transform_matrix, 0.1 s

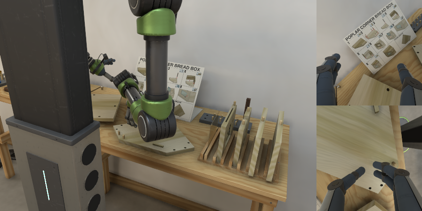R 349 -2 61, -1 -1 -100, -98 20 1, 18, tips 0 -18 146, 12 17 146, -12 17 146. L 501 206 233, 86 -33 -40, -50 -67 -54, 126, tips 0 75 145, 12 -74 147, -12 -74 147. Base. Camera -595 -559 654, 82 39 -42, 44 -90 2
right matrix: -0.197 -0.980 -0.007 0.349 -0.980 0.197 -0.011 -0.002 0.012 0.005 -1.000 0.061; gripper: 0.018; thumb: 0.000 -0.018 0.146; index: 0.012 0.017 0.146; middle: -0.012 0.017 0.146
left matrix: 0.090 -0.505 0.859 0.501 -0.663 -0.673 -0.327 0.206 0.743 -0.540 -0.395 0.233; gripper: 0.126; thumb: 0.000 0.075 0.145; index: 0.012 -0.074 0.147; middle: -0.012 -0.074 0.147
base: 0.000 0.000 0.000

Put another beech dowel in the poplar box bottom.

right matrix: -0.389 -0.921 -0.002 0.409 -0.921 0.389 -0.018 -0.056 0.017 -0.005 -1.000 0.061; index: 0.012 0.017 0.147; middle: -0.012 0.017 0.147
left matrix: 0.090 -0.505 0.859 0.501 -0.664 -0.673 -0.326 0.206 0.743 -0.540 -0.395 0.233
